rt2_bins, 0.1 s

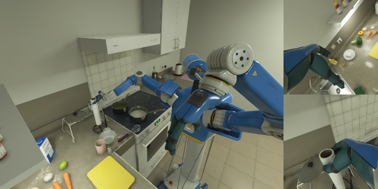R 561 -659 322, 75 -37 -54, -45 -89 -1, 44, tips 15 17 125, 21 75 126, 4 76 126. L 550 268 637, 0 0 -100, -100 0 0, 96, tips 15 12 123, 21 -106 124, 4 -106 125. Base. Camera 793 416 910, -51 -72 -47, -81 59 -3

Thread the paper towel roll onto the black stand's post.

0 128 128 121 128 128 128 146 128 128 128 128 128 128 128 128 128 128 128 128 128 128 128 0 128 128 128 128 128 128 128 128 128 128 128 128
